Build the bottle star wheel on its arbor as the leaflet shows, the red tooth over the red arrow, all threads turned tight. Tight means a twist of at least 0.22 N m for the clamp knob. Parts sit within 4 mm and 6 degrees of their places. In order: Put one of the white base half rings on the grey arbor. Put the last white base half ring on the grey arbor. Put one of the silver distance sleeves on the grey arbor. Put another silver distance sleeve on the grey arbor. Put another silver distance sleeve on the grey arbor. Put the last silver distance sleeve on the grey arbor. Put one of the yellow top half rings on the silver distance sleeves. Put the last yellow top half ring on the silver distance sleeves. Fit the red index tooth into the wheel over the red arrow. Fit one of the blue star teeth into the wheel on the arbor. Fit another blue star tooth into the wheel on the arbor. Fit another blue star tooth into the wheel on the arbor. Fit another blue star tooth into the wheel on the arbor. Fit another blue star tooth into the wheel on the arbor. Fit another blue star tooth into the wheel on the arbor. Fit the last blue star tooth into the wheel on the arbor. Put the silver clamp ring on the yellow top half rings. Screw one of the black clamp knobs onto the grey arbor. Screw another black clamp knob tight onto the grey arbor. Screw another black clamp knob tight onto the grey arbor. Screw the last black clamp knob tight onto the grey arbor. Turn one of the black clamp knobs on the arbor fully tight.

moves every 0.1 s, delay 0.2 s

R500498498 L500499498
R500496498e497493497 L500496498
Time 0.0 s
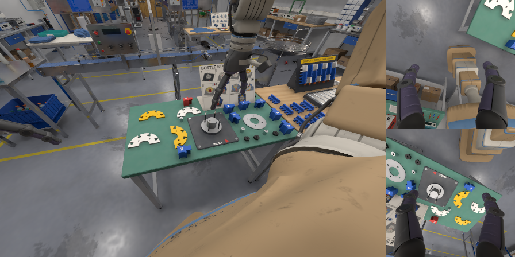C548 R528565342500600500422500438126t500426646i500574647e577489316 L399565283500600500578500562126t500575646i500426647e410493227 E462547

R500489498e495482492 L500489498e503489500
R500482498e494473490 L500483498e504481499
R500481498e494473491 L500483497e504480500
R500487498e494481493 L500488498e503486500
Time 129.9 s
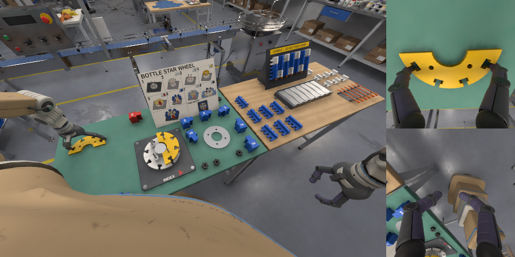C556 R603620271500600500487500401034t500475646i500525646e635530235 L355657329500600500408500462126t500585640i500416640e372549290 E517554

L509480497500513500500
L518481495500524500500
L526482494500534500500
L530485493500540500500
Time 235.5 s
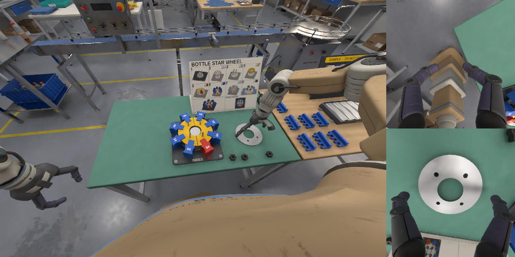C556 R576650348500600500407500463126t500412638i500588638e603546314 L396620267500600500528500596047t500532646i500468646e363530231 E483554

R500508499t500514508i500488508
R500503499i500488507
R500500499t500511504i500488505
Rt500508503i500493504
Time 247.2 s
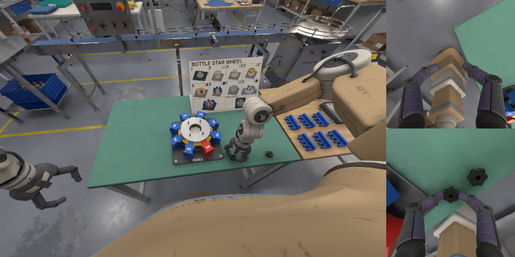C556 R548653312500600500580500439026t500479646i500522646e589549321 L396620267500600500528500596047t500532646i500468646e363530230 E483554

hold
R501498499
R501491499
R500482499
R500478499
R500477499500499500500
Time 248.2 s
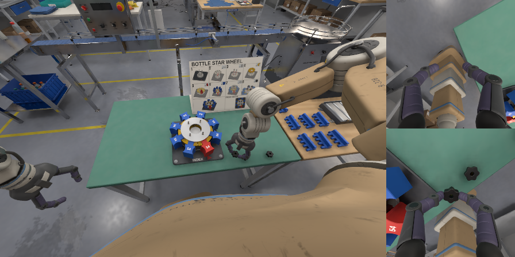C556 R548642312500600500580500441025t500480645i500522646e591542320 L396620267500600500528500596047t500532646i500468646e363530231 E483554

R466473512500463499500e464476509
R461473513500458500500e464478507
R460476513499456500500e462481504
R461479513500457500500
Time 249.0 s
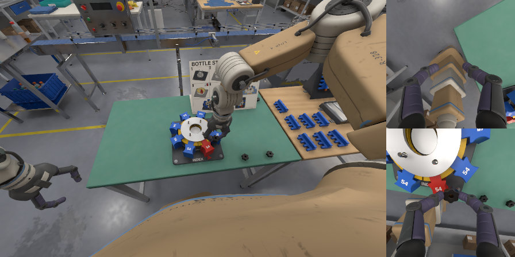C556 R520623321501600500593499538025t500480645i500522646e566525324 L396619267500600500528500596047t500532646i500468646e363529230 E483554

R462496513500457501500
R464498512501459501500
R475504509501471501500
R485509506501481501500
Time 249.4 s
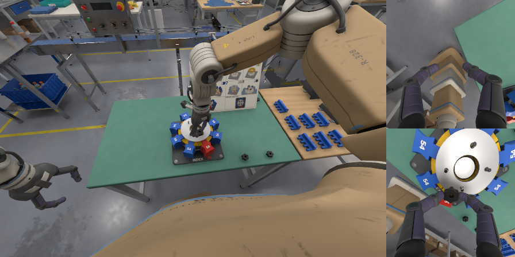C556 R502620327500600499551501586025t500480645i500522646e549523321 L396619267500600500528500596047t500532646i500468646e364529230 E483554

R495507502501491501500
hold
hold
hold
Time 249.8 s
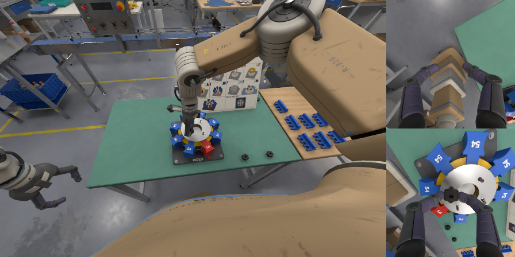C556 R494623330500600500522500598025t500480645i500522646e541524319 L396619267500600500528500596047t500532646i500468646e364529230 E483554

hold
R501499499
R501500499500496500500
R501502498501490499500
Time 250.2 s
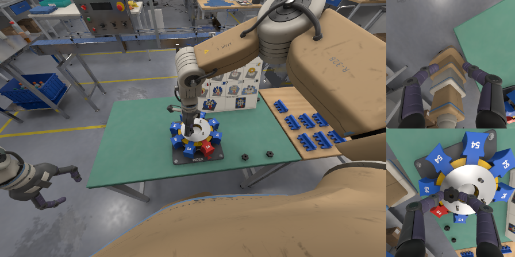C556 R494623330500600500522500598025t500480645i500522646e541524319 L396619267500600500528500596047t500532646i500468646e364529230 E483554

R501503498501489499500
R501503498501493500500
R501504499500497500500
R502505499500499500500
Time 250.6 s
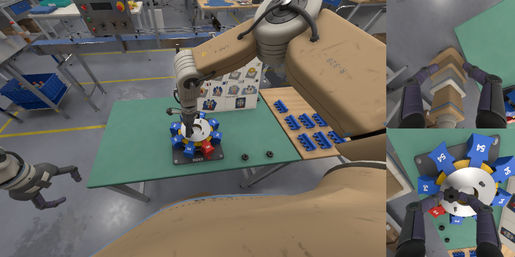C556 R494624330501600501510499600025t500480645i500522646e540524319 L396619267500600500528500596047t500532646i500468646e364529230 E483554

R502506499
R501506499
R501505499
hold
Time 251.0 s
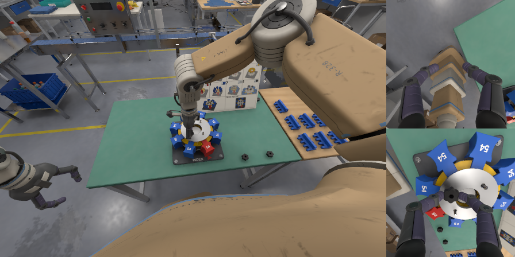C556 R494627330501600501508499600025t500480645i500522646e539526319 L396619267500600500528500596047t500532646i500468646e364529230 E483554

hold
R501499499500522501500t500526488i500460479
R500499500499545501500t500531484i500454472
R500500500499553501500t500532483i500453470
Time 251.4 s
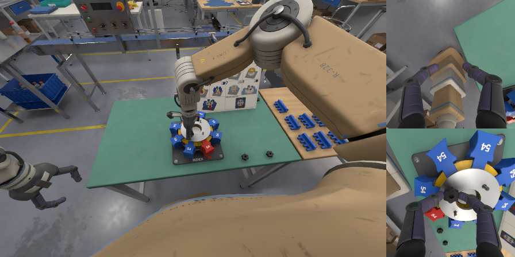C556 R494628330501600501512499599025t500480645i500522646e539527319 L396619267500600500528500596047t500532646i500468646e364529230 E483554

R501499500500555500500
R501499500500554500500
R501499500500554500500
R501499500500554500500
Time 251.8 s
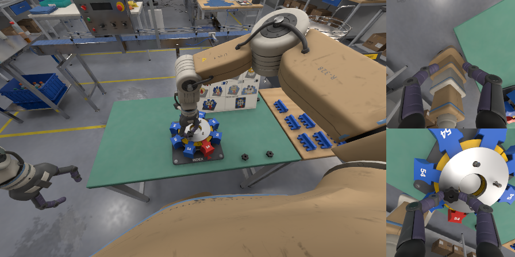C556 R494628330501600500579500561024t500480645i500521646e541532320 L396619267500600500528500596047t500532646i500468646e364529230 E483554

R501499500500555500500e499504500
R501499500501554500500
R502499500501554500500e500503501
R502499500500554501500e502501500
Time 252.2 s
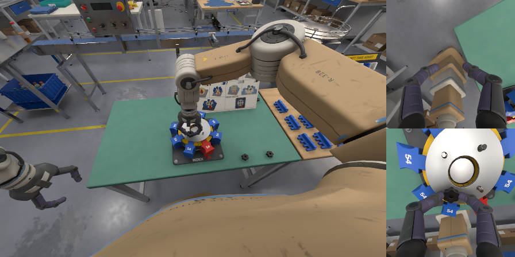C556 R494629330500600499599499484024t500480645i500521646e542536321 L396620267500600500528500596047t500532646i500468646e364530230 E483554

R502499500500553501500e500499501
R502499499500554500500e499500500
R502500499500555500500e499501499
R502499499500554500500e499500500
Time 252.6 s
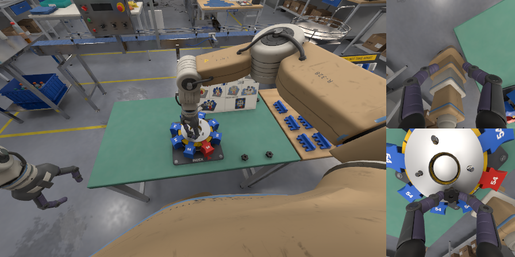C556 R494630330500600500548500412024t500481645i500521646e543537321 L396621267500600500528500596047t500532646i500468646e364530231 E483554

R502499499500554500500e499501499
R502499499500555500500e498499500
R502499499500554500500
R502499499500554500500e499501499
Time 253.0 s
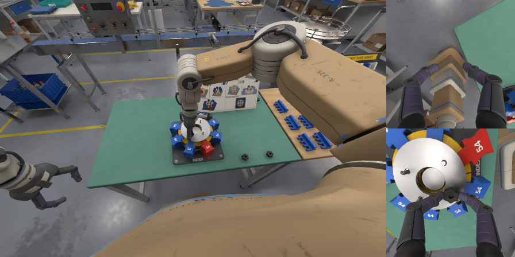C556 R495629330500600500479500402024t500480645i500521646e543536322 L396620267500600500528500596047t500532646i500468646e364529231 E483554

R502499498500554500500e498498500
R501499498500554500500e497499500
R501499498500553500500e497499500
R501499498500554500500
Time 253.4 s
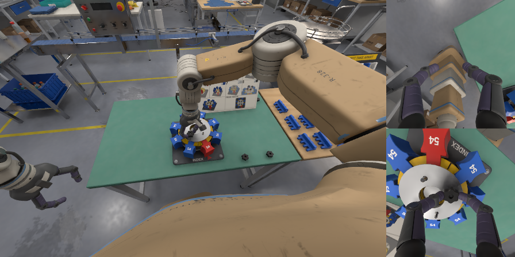C556 R495629330500600500415500448024t500480645i500521646e543536322 L396620267500600500528500596047t500532646i500468646e364530231 E483554

R501499498500555500500e498503500
R501499499500555500500e497500499
R501499499500554500500e497500500
R500499499500555500500
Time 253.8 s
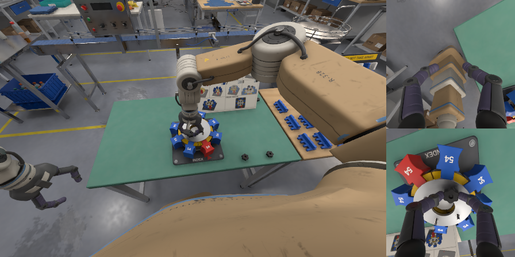C556 R495629330500600500403500525024t500480645i500521646e543536321 L396620266500600500528500596047t500532646i500468646e364529230 E483554

R500499499500551500500t500525488i500462480
R501499499500531501500t500509497i500486496
Rt500499500i500501500
R501499499500496500500t500497500i500503500e496496500
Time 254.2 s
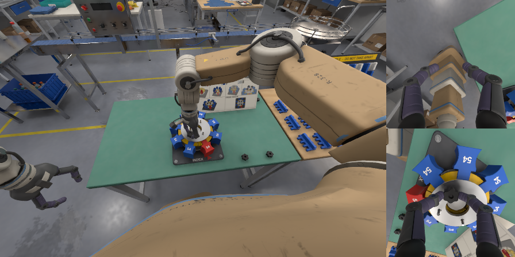C556 R494629330501600500446500584025t500480645i500521646e542539321 L396620267500600500528500596047t500532646i500468646e364530231 E483554

R501498500500487500500t500496500i500505500
R501498500500471500500t500494500i500505500
R502498500500456500500t500494500
R502499499500449500500t500497500
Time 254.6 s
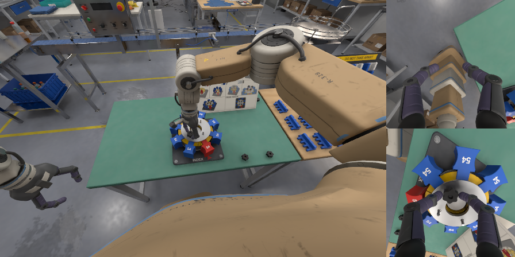C556 R494629330500600500438500578033t500475646i500525646e543538321 L396620267500600500528500596047t500532646i500468646e364530231 E483554

R502499499500448500500e495488498
R502499499500448500500
R501498499500449500500
R501499499500447500500
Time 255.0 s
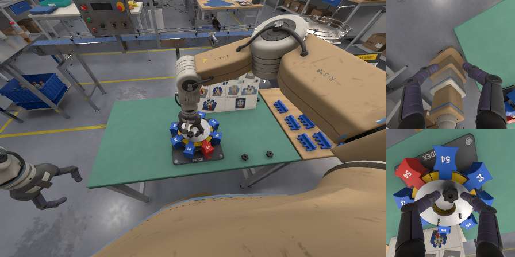C556 R494629330500600500401500515040t500471646i500528646e542534321 L396620267500600500528500596047t500532646i500468646e364530230 E483554

R501498500500447501500
R502499499500448500500e494488496
R502499499500449500500
R501498499500448500500e495495497
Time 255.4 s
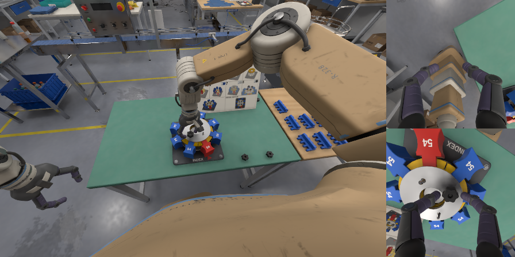C556 R494629330500600500419500441040t500471646i500528646e540530320 L396620267500600500528500596047t500532646i500468646e364530231 E483554

R502498499500447500500e500500500
R502499499500447500500e499502500
R501499499500448500500e499502500
R501499499500448500500
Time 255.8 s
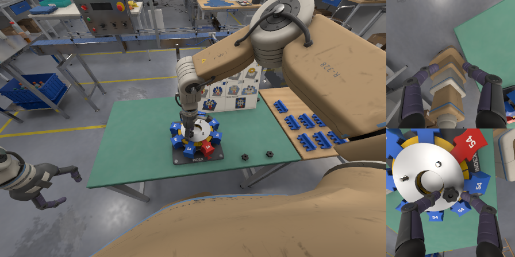C556 R495629330500600500484500401040t500471646i500528646e539526319 L396620267500600500528500596047t500532646i500468646e364530231 E483554

R501498499500449500500e498499499
R501498499500448500500e499502500
R502499499500448500500e500505501
R502499499500448501500
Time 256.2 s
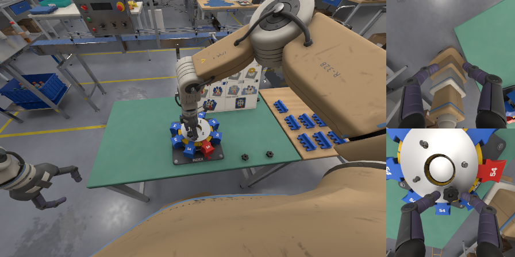C556 R494628330500600500558500419040t500471646i500528646e538526319 L396620267500600500528500596047t500532646i500468646e364530231 E483554

R501499499500448501500e500500500
R501499499500447500500
R502499500500449500500e497501499
R501498500500448500500e500505501
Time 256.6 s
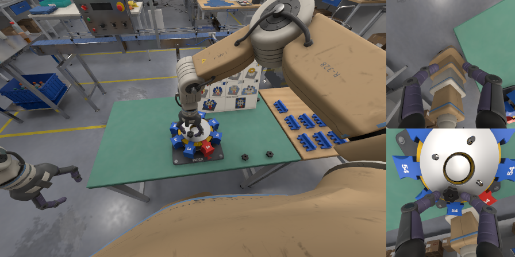C556 R494629330500600499598500482040t500471646i500528646e539526319 L396620267500600500528500596047t500532646i500468646e364530231 E483554

R501499499500447500500
R502499499500448500500e498499499
R502498499500450501500t500505500i500495500e501503501
R502499499500467501500t500511500i500489500
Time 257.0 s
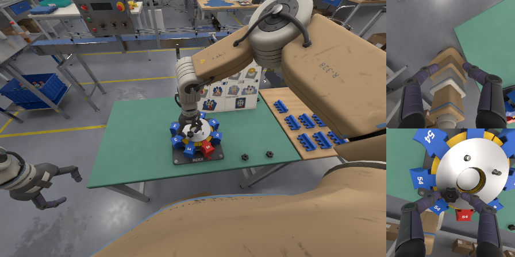C556 R494629330501600500576500564040t500471646i500528646e538526318 L396620267500600500528500596047t500532646i500468646e364530230 E483554

R501499499500485500500t500511500i500489500
R501499499500495500500t500506498i500490497
Rt500518492i500472487
Rt500529484i500456474
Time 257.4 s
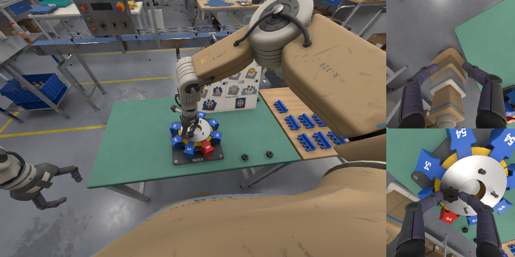C556 R494629330500600499553500585030t500477647i500524647e538526319 L396620267500600500528500596047t500532646i500468646e364530231 E483554

Rt500531483i500455472
Rt500533483i500454472
hold
hold
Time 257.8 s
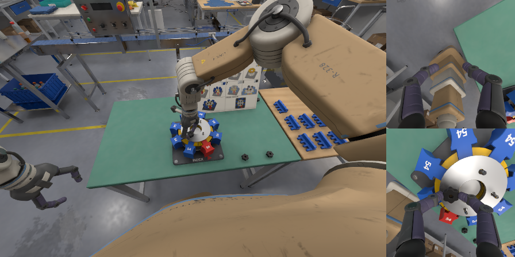C556 R494629330500600499552500585026t500479645i500522646e538526319 L396620267500600500528500596047t500532646i500468646e364530231 E483554

R503497500
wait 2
R502498500501522500500
R502498500500544500500
R502497500500554500500
R502498500500555500500
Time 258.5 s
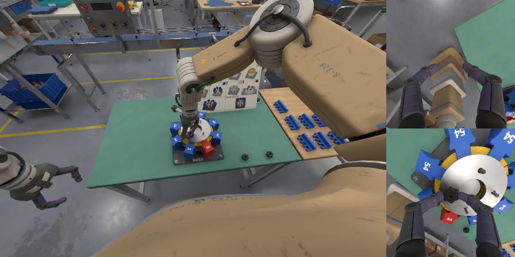C556 R495629330500600500569500572026t500479645i500521646e540528320 L396620267500600500528500596047t500532646i500468646e364530231 E483554

R502498500500554500500
R502497499500553500500
R502498499500554500500
R502498499500554500500
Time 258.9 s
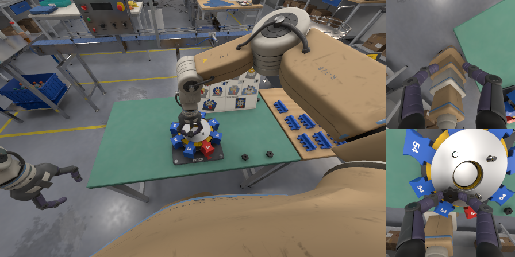C556 R495629330500600499599500510026t500479645i500521646e542532321 L396620267500600500528500596047t500532646i500468646e364530231 E483554

R502498499500553500500e500505500
R502498499500553500500
R502497499500553500500e499500500
R502498499500553500500e497495499
